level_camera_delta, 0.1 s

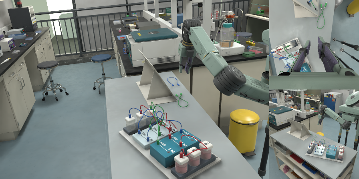R 231 470 1273, -11 97 23, 98 7 17, 24. Base. Camera 750, -3 41 91, 100 8 0

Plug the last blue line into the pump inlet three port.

R500500500 B495470500
